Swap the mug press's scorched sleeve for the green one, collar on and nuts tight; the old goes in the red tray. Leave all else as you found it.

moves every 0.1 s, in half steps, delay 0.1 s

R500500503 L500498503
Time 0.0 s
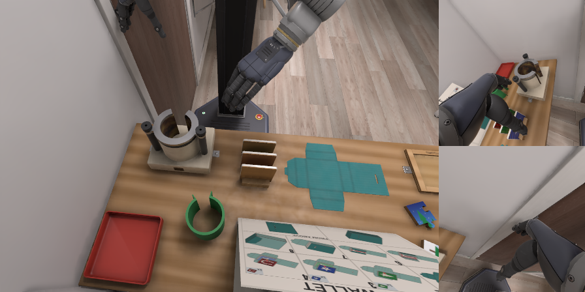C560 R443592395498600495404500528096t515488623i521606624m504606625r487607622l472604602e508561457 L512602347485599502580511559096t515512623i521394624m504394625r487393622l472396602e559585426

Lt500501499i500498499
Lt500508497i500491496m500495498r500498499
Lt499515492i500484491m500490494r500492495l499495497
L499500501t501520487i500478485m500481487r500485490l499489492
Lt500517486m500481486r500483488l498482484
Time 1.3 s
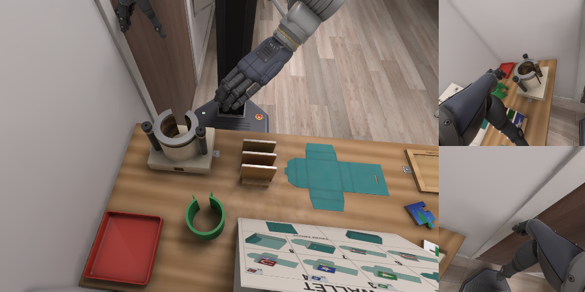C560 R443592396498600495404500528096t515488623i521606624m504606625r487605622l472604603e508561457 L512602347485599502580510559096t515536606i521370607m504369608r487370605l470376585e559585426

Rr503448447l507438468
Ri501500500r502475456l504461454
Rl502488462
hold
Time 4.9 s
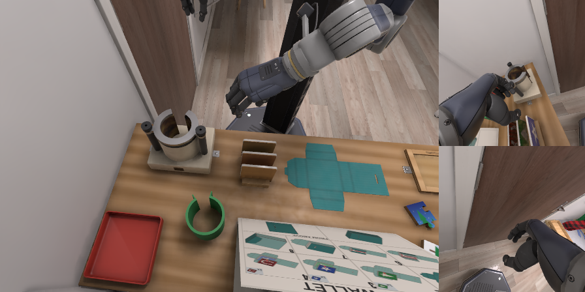C560 R482591414496600497435500576037t515521624i524573625m506574625r490540566l479539560e572561428 L513601336489599510599511505038t515479624i521427625m504427625r487426622l473424609e596585373

B502532460
B501523471
B501513483
hold
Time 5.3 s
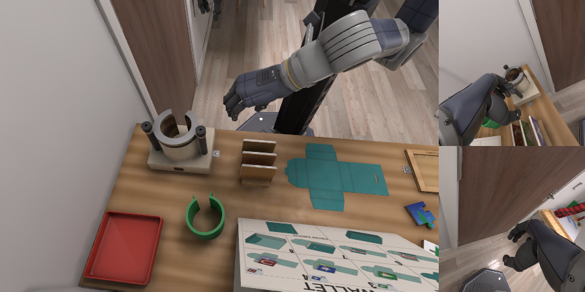C560 R490591415496600498444500583037t515521624i524573625m506574625r490540566l479539560e579561421 L512601334490599512599511494038t515479624i521427625m504427625r487426622l473424609e599585365

hold
hold
hold
hold
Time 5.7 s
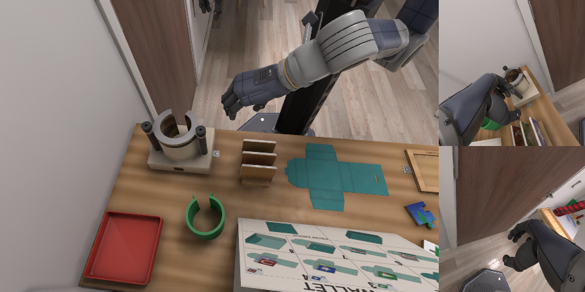C560 R490591416496600497445500583037t515521624i524573625m506574625r490540566l479539560e579561420 L511601334491599511599510493038t515479624i521427625m504427625r487426622l473424609e599585364

hold
hold
hold
hold
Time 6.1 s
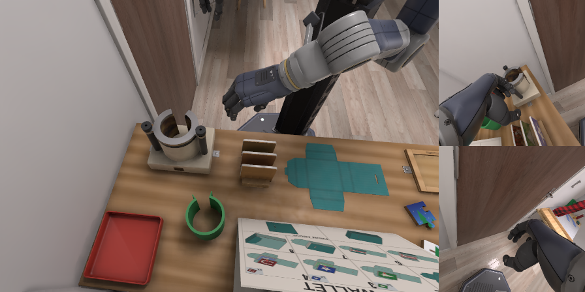C560 R490591416496600497445500583037t515521624i524573625m506574625r490540566l479539560e579561420 L512601334490599511599510493038t515479624i521427625m504427625r487426622l473424609e599585364

Re494506505
Re482526522
Re469542537
Re460546542
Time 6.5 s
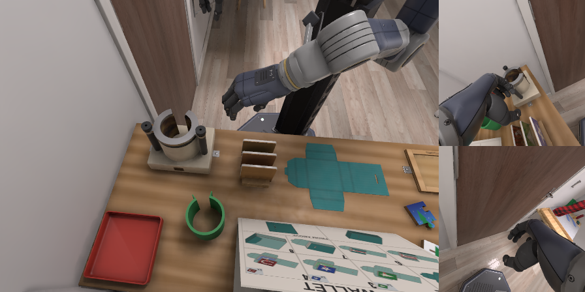C560 R490591416495600497445500583037t515521624i524573625m506574625r490540566l479539560e576566425 L512601334490599511599510493038t515479624i521427625m504427625r487426622l473424609e599585364

Re456542544
Re453538541
Re453534538
Re465522524
